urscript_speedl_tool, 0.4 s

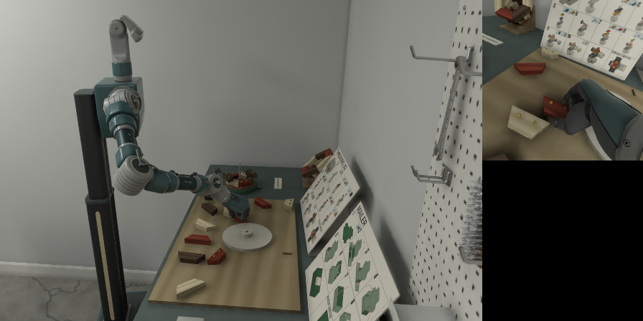R -6 757 1402, 2 92 38, 100 -1 -3, 17, tips 15 23 124, 15 67 125, 6 44 71, -9 40 64, -21 39 56. Base. Camera 1648, 0 35 94, 100 0 0

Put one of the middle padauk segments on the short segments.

speedl(in_tool([0.075, 0.007, -0.066, -0.05, -0.01, 0.08]), a=5)
rq_move(250)
set_thumb([0.000, 0.000, 0.000])
set_index([0.000, 0.000, 0.000])
set_middle([0.000, 0.000, -0.007])
set_ring([0.000, 0.000, -0.009])
set_little([0.000, 0.001, -0.006])
set_base([0.000, 0.000, 0.000])
